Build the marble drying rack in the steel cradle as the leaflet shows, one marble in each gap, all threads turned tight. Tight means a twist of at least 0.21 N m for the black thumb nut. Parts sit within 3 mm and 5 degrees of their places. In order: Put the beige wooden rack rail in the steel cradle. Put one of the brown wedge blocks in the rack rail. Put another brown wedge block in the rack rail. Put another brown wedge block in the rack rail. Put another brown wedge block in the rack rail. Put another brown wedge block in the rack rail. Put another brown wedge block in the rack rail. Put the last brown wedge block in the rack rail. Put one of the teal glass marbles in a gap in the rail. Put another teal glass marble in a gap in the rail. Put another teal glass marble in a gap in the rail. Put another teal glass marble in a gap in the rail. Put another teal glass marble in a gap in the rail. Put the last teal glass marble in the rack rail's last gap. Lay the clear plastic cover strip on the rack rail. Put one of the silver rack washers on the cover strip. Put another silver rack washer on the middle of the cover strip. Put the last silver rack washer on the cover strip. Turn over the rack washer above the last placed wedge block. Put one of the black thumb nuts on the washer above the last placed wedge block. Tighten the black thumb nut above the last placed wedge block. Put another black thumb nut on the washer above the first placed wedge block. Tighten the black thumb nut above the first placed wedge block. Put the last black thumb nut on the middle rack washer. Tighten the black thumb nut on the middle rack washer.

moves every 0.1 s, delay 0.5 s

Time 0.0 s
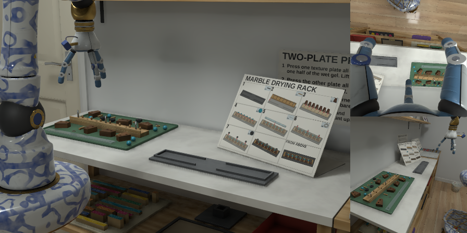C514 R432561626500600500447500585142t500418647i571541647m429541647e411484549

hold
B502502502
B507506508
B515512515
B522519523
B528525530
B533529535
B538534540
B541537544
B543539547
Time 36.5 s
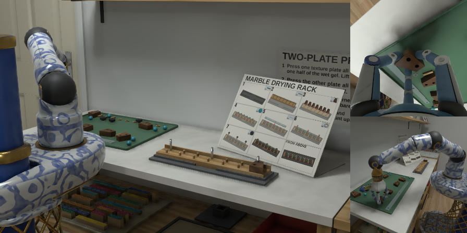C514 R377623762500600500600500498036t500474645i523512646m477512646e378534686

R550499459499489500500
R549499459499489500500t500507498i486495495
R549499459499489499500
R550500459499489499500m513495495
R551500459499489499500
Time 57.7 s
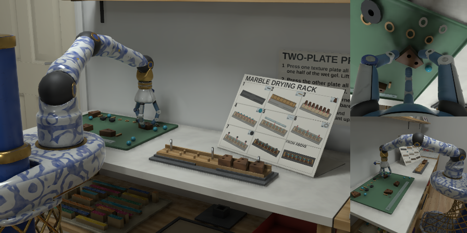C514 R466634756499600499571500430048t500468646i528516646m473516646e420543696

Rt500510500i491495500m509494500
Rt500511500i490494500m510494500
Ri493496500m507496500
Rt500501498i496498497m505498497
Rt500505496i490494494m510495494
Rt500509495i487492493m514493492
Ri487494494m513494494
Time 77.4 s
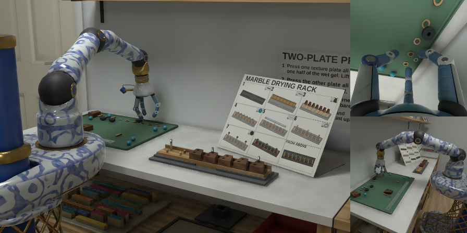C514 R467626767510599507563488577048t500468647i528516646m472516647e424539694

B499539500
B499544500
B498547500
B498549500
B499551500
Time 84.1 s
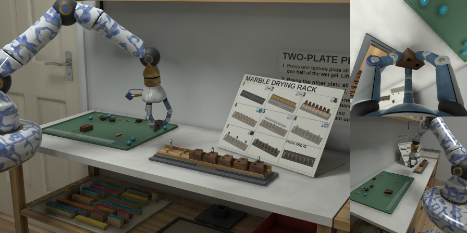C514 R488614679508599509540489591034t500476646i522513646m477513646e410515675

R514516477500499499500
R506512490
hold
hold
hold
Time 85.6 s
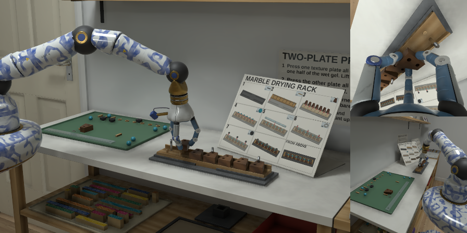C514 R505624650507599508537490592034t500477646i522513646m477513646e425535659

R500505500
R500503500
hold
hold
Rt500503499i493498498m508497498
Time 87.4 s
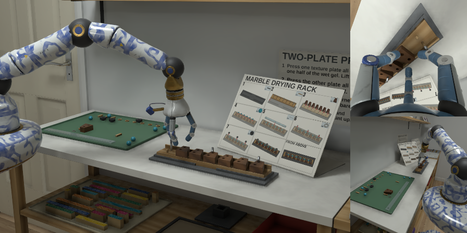C514 R498617658507600506529492595048t500469646i527516646m472516646e418522665

R452500548497483503500
R452499548498482503500
R452499548498482503500
R453500548497483503500
R453500547497483503500
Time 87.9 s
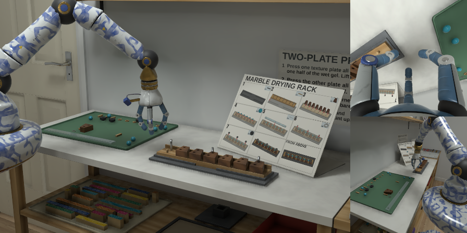C514 R473616683504600502498498600050t500467646i528516646m471516646e402508679

R453500547498483503500e478496519
R453500547498483503500
R453500547498483504500
R454502547499483504500
R455506546499484504500
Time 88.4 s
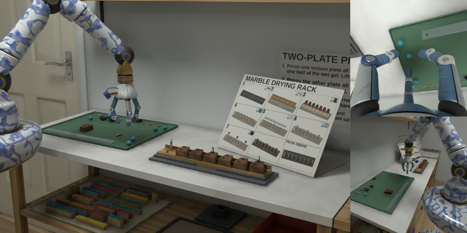C514 R445616711499600497464503593050t500467647i529516646m471516646e388501688

R456514544499485503500
R460520540499485503500
R469520532500488503500
R479515522500493502500
R489508511501496501500
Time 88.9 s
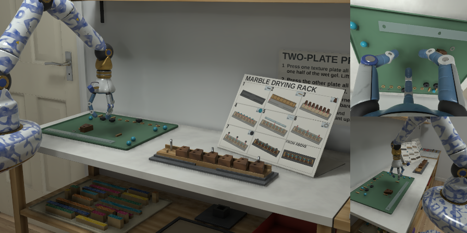C514 R419618736495600492436503577050t500467647i529516646m471516646e379502698

hold
hold
hold
R501509499
R501518499
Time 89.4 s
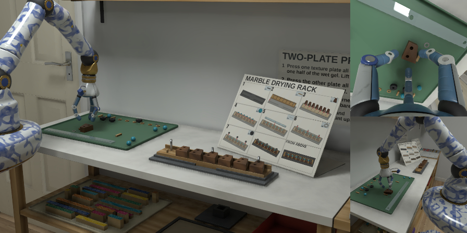C514 R405626751493599490423501564050t500467647i529516646m471516646e377508708

R500520500e503511510
R500517500e501509509
R500510499
hold
hold
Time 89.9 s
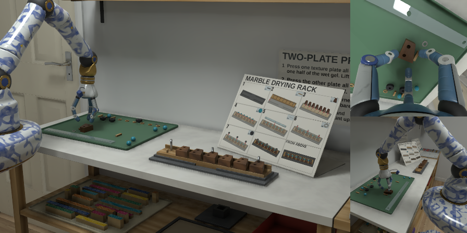C514 R405629751493599490423501563050t500467647i529516646m471516646e378510709

hold
hold
Rt500503500i498499500m502499500
Rt500508500i493496500m507496500
Rt500512500i490494500m510494500
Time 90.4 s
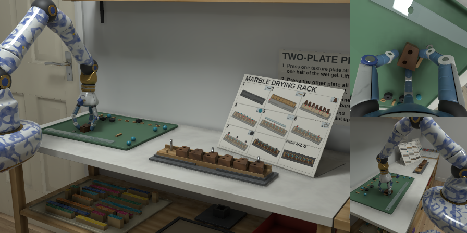C514 R405635751493599490423501564050t500467647i529516646m471516646e378513711

Rt500512500i490494500m510494500
Rt500501499i498498499m501499499
Rt500505497i493495496m506497497
Rt500509495i488491493m512494494
Rt500508496i491493495m509496496
R500497500i493494497m508497497
R499488500t500509496i494493497m507497497
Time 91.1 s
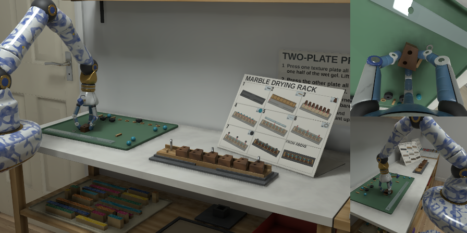C514 R405635751493599490423501564038t500474648i524515648m476513648e378513711

R500476499500501500500t500508497i495493498m505498498
R505463495500506500500t500509497i494492497m506498498
R512456488499512499500t500507498m503498499
R521465479499519497500t500508497i491491495m504497498
R527480472499526497500t500509497i490490495m506496498
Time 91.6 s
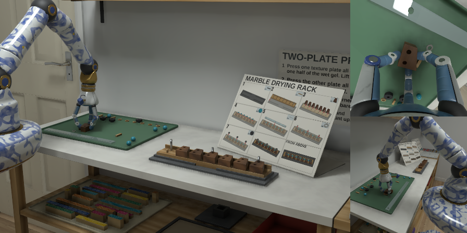C514 R405631751493599490423501564035t500474646i522514646m479512645e378511710

R530492470500529497500t500511496i489490494m507496497
R529498469500529497500
R529499469500529496500i489490494
R530500469499529496500
R530501469500529497500
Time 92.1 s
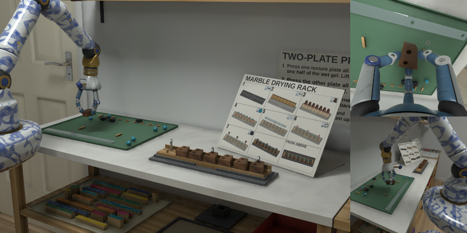C514 R415615741494600492448503586035t500474646i523513646m480511645e375502700

R529501469501529497500
R529500469501530497500i490489494
R529500470500529498500e509503498
R530500470501529498500e510505499
R530500469501529498500
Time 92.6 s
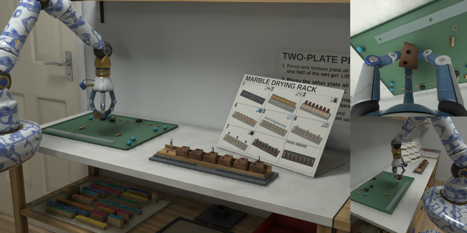C514 R431615724497600496501504600034t500474646i523513646m480511645e379500695

R529500468501529498500i489489495m505496498
R529501469501529498500
R529500470502529498500
R529500469502529498500
R530500469502529499500m504497499
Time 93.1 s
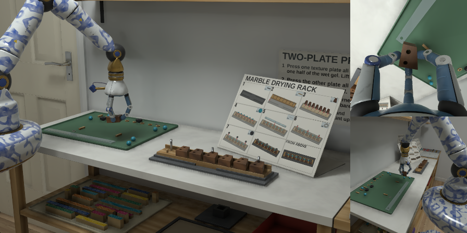C514 R445615709499600499549502587034t500474646i524513646m481511645e385502693

R530501469502529499500
R530500469502529499500
R529500469503529499500i488488494
R529501469503529499500
R530500469503530499500
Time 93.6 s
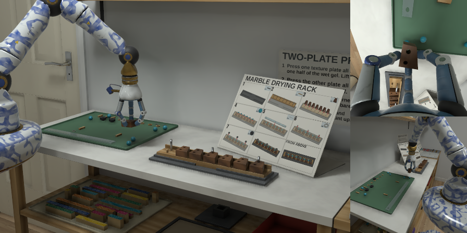C514 R463615691502600502590498543034t500474646i524513646m481511645e394506690

R529500470503529500500
R529500469503529500500
R529500469503529500500t501511496m503498499
R528500470503528500500
R523500475503523500500
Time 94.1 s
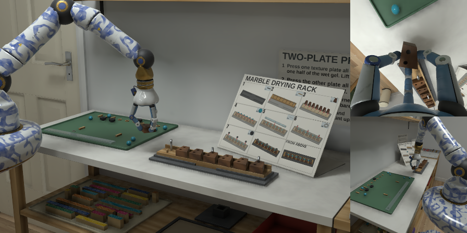C514 R479615674504600506599496489034t500474646i524512646m481511645e405514685

R517500482503516500500e512514491
R509500491501509499500
hold
hold
hold
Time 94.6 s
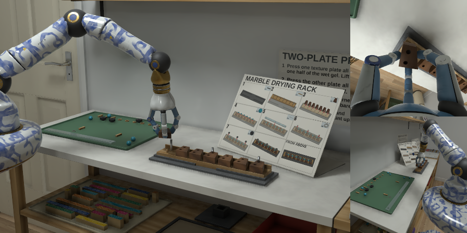C514 R492616660506599508584499446034t500474646i524513646m480511645e416524677

R499501499499505500500
R497502499498511500500
R496502499498514500500t501511496i489488494m502498499
R497502499497513500500
R499503500498508500500
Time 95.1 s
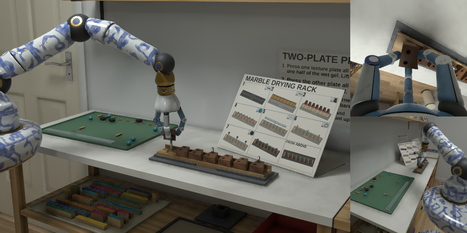C514 R495616658508599509580499439034t500474646i524512646m480511645e417526677

R499504500
R499504500
R500504500
R500505500
R500504500
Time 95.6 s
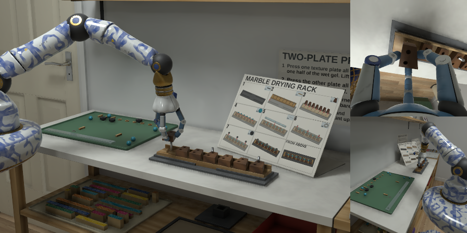C514 R494617658509600503566497425034t500474646i524512646m480511645e416526681

R500502500
hold
hold
hold
R500510500
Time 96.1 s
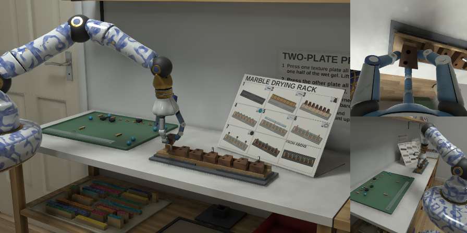C514 R494620658509600503566497425034t500474646i524512646m480511645e417527681

R500519500
R500518500
R499512500
R499510500
R500509499
R500506499
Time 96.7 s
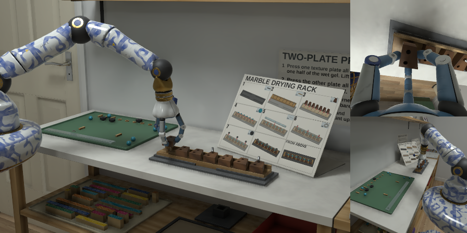C514 R494625658509600503566497425034t500474646i524512646m480510645e418529681

hold
hold
R500503500t500505499i494494498m501500500
Rt500499500i499500500m501500500
Ri501500500m499501500
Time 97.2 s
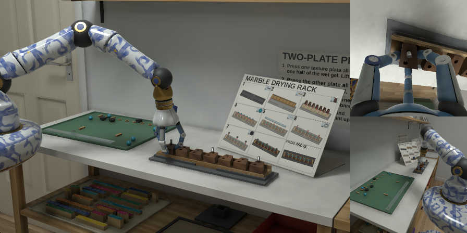C514 R494629658509600504566497425034t500474646i524512646m480510645e419531680

R500500500t500499500i501500500m498501500
R500489500t500498500i502500500
R499478502t500497500i502501500m497502500
R492471512500501501500t500496500i504502500m497502500
R483471525500502501500t500498500i502502500m495503500
R474481539500503501500t500498500m495503501e473479528
R467493548500504502500i500501500m496503501
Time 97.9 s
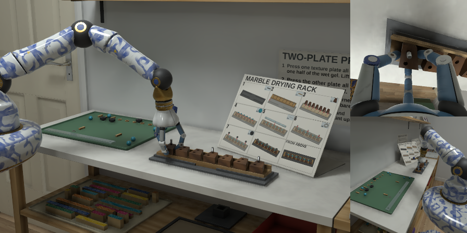C514 R494628658509600504566497425039t500472646i526514646m479511645e419531680

R465499552499505502500
R464500553499505502500
R464500553500505502500m499501500
R464500553500505502500i500501500
R464500553500504502500
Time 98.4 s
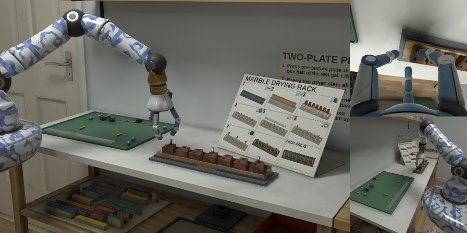C514 R485617670509600504563497422047t500468646i528515646m474514646e407520691

R464500552500504502500e468498525
R465500552500504502500
R465500552499505502500
R465500552499505502500
R465500552500504501500
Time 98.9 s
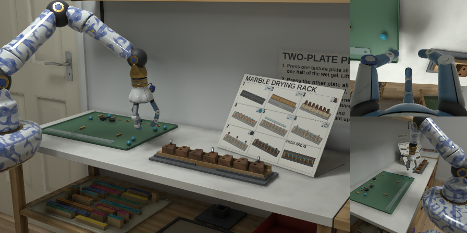C514 R466617699507600502555498417049t500468646i528516646m472516646e389514705

R465500553500504501500
R464500553500505502500
R465500552500505502500
R465500551500504501500e475513515
R465500552500504501500e476515515
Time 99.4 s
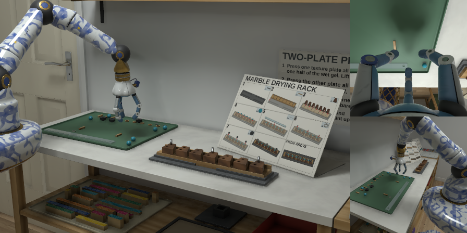C514 R444617730505600501547499412049t500468646i528517646m472516646e372514716

R465501553500505502500e480516514
R466504552501505502500e484519514
R466508551501504501500e487522514
R467515549500504501500
R471520544500504501500
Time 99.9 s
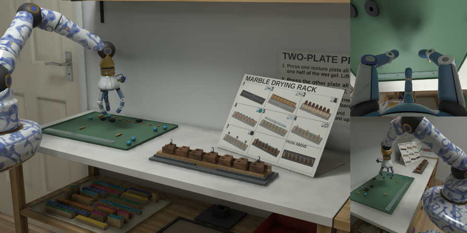C514 R425617759503600500539499408049t500468646i528517646m472516646e358520724

R478520534501503501500
R485516523501502501500
R493508511
hold
R500500500
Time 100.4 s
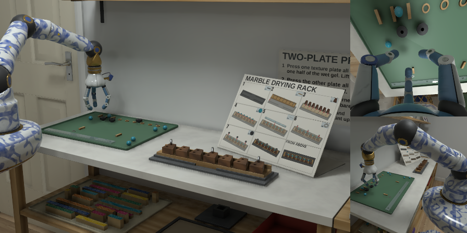C514 R408621783501600499532499405049t500467646i528517646m472516646e351534732

hold
Rt500502500i498499500m502499500
R500500499t500507500i494496500m507496500
R500501499t500511500i490494500m510495500
R500501499t500511500i490494500m510495500
